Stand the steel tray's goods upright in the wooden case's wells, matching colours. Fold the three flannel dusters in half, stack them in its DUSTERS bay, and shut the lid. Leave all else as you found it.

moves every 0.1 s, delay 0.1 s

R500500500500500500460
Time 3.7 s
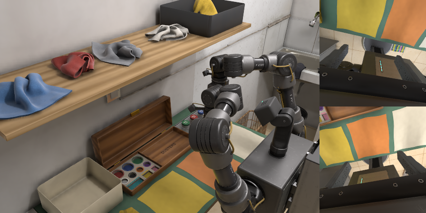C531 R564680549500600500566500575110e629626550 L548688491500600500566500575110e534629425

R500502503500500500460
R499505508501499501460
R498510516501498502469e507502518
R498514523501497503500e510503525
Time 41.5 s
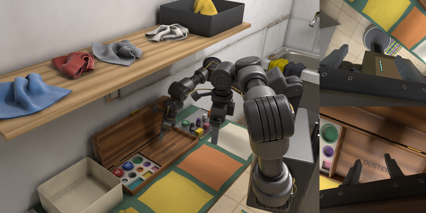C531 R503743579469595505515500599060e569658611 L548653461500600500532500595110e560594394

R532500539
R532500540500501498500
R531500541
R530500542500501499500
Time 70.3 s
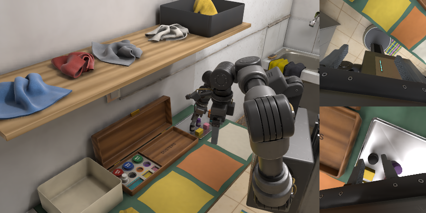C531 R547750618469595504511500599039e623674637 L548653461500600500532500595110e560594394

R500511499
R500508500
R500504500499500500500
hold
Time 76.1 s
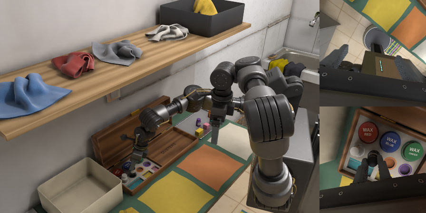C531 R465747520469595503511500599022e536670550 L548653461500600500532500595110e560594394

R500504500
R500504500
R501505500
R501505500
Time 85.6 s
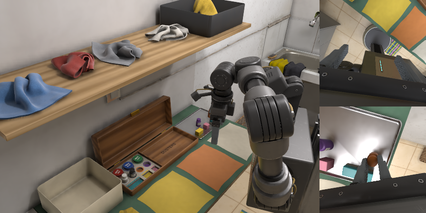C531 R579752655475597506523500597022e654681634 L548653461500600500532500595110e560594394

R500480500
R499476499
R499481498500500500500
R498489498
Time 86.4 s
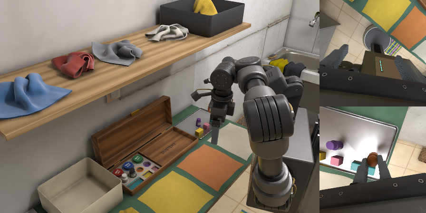C531 R578742654475597506523500597022e653679635 L548653461500600500532500595110e560594394

R498494497e499498500
R495494494e498496500
R489494487e494484501 Le498500500
R480495479e487480502
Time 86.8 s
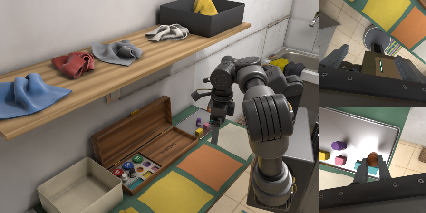C531 R576740652475597506523500597022e651677635 L548653461500600500532500595110e559594394

R471495470
R466495463
R465497462
R465501462
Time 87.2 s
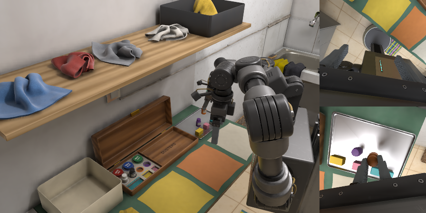C531 R563738638475597507523499597022e640666636 L548653461500600500532500595110e560594394

R465501463
R465501464e460487498
R465500463
R465500462
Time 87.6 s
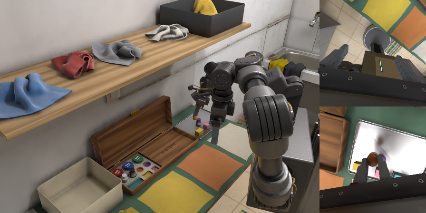C531 R548739623475597507523499597022e622659634 L548653461500600500532500595110e560594394

R465500461
R466500462
R466500463e455486484
R467500463
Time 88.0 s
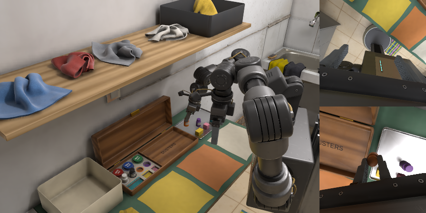C531 R533739606475597506523499597022e602653629 L548653461500600500532500595110e560594394

R467499462
R467499462
R467500461
R468500461e459494472
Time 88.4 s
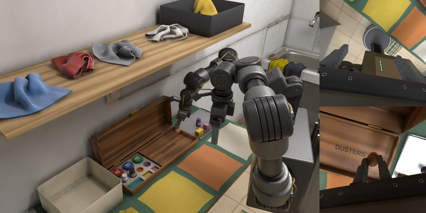C531 R521739592475597506523500597022e587651622 L548653461500600500532500595110e560594394

R468499461e461494470
R469499462e463497469
R469500461e465499468
R469500461e467500466
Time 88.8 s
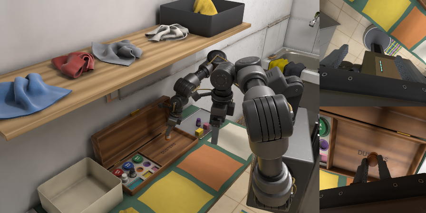C531 R506739573475597506523500597022e566649605 L548653461500600500532500595110e560594394

R469499460e468502464
R470500460e470502462
R470500460e473502461
R470500460e474504459
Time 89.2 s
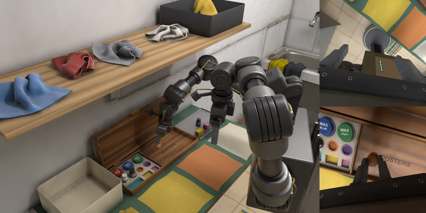C531 R493739556475597506523500597022e553650588 L548653461500600500532500595110e560594394

R470499460e476505457
R471499462e479506458
R473500465e482506459
R477501469
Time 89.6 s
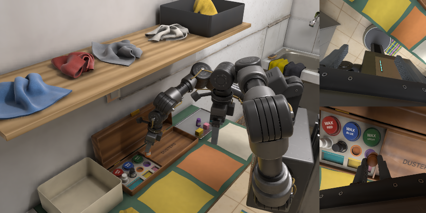C531 R480739539475597506523500597022e544652570 L548653461500600500532500595110e560594394

R480503474
R485507481
R491511489
R496513494
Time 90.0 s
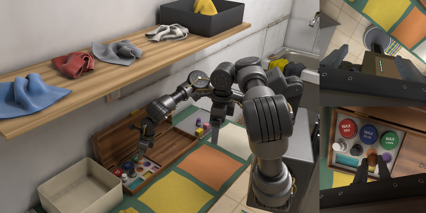C531 R474742530475597506523500597022e540657559 L548653461500600500532500595110e560594394

R498512498
R500509500
hold
hold
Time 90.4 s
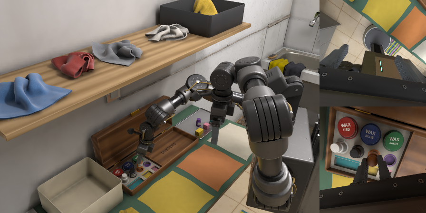C531 R473746530475597506523500597022e539659558 L548653461500600500532500595110e560594394

hold
R500501500
R501503500
R501505500
R501505500
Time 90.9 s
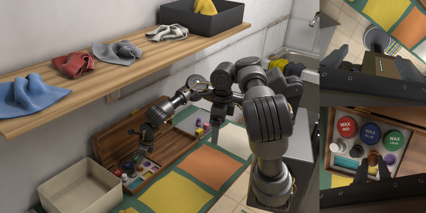C531 R474747529475597506523500597022e539660558 L548653461500600500532500595110e560594394

R500505500
R500505500
R500505500
R500505500
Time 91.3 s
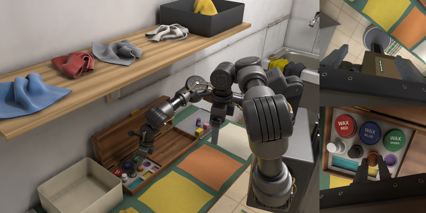C531 R474749529475597506523500597022e539662558 L548653461500600500532500595110e560594394

R500505500
R500505500
R500504500
R501505500e499508502
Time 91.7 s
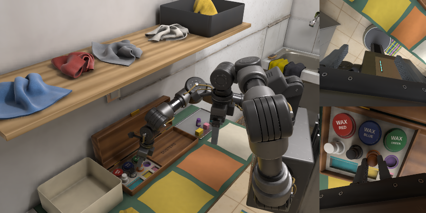C531 R473751530475597506523500597022e539663558 L548653461500600500532500595110e560594394

R501505500e499509503
R500505500
R500503500
hold
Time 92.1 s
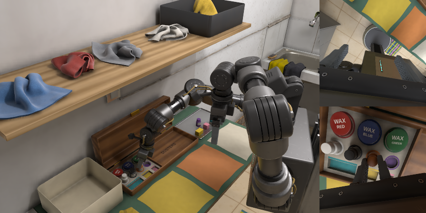C531 R474753530475597506523500597022e538666559 L548653461500600500532500595110e560594394

hold
hold
R500501501500500500510
R500501501500500500506
hold
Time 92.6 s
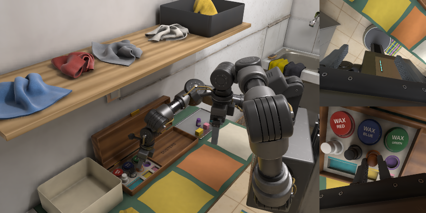C531 R474753529475597506523500597025e538666559 L548653461500600500532500595110e560594394

R500501500
hold
hold
R500499500
R500494500
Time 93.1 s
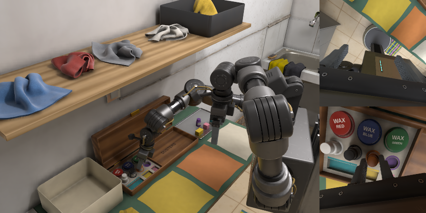C531 R474753529475597506523500597028e538666559 L548653461500600500532500595110e560594394

R501489501
R502484503
R504482505
R508485511
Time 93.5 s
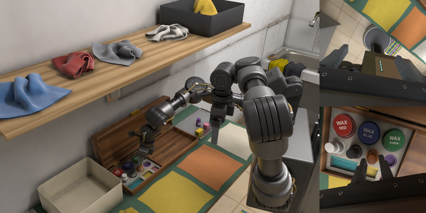C531 R474747531474596506523500597028e539662561 L548653461500600500532500595110e560594394

R512491517500499500500
R516496525
R520499531e513492535
R524500536500499499500e517493540
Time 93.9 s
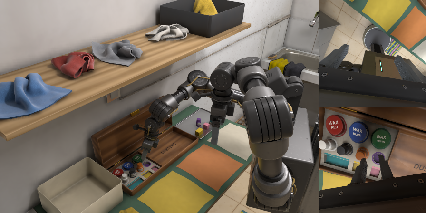C531 R481745541474596506522500598028e543659573 L548653461500600500532500595110e560594394

R527499539500498500500e521494544
R528500541e524495544
R528500541500499499500e526496542
R528500541500499499500e527496539
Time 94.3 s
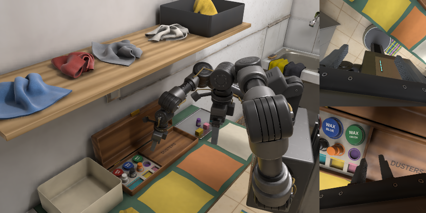C531 R493745558474596506520500598028e553657592 L548653461500600500532500595110e560594394

R528500540500499500500
R529500540500499500500
R531500540500498499510
R531500539
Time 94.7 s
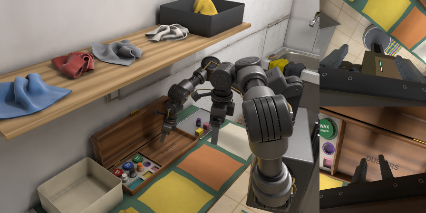C531 R505745575474596505518500598028e567656608 L548653461500600500532500595110e560594394

R531500538500499500500e537499530
R532500537500499500500
R533500537500499499500
R534500536500499499500
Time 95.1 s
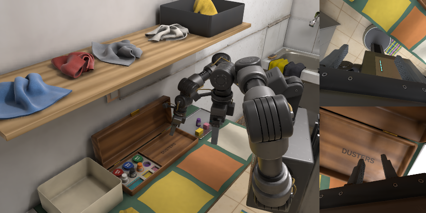C531 R518745592474596504516500599038e583657621 L548653461500600500532500595110e560594394

R534500536500498500500
R535500536e546504521
R535500535500499500500
R536500533500499499500
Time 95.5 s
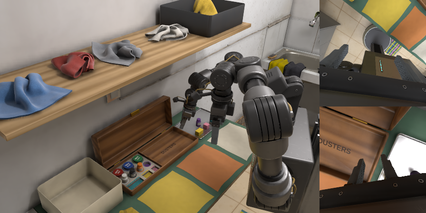C531 R533745607474596504514500599038e603659631 L548653461500600500532500595110e559594394

R536500533500499499500
R535500533500499500500
R533500532500499500500
R530500528
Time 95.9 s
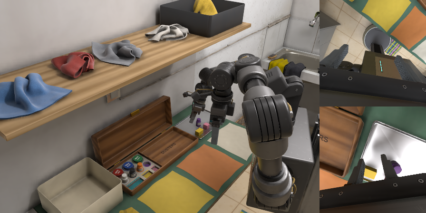C531 R546745620474596503512500599038e618664635 L548653461500600500532500595110e559594394

R524500523501499500500
R519503518
R514505513
R508507508500500499500
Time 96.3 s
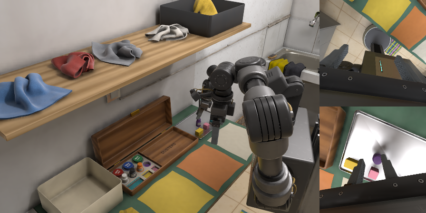C531 R557746630474596503511500599038e634670637 L548653461500600500532500595110e560594394

R503507504
R501505501
hold
hold
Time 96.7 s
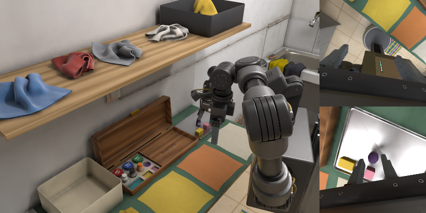C531 R558748631474597503511500599038e634671637 L548653461500600500532500595110e560594394

hold
R500503500
R499506500
R500509500
R500510500
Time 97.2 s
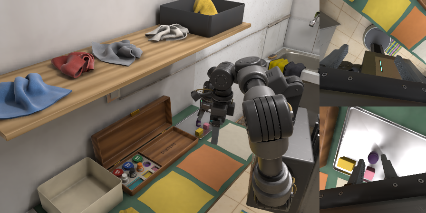C531 R558749631474597503511500599038e634671637 L548653461500600500532500595110e560594394

R500509500
R500507500
hold
hold
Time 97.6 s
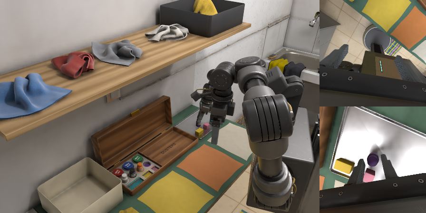C531 R558753631474597503511500599038e634672637 L548653461500600500532500595110e560594394

R500500499
R500500499500500500478
hold
hold
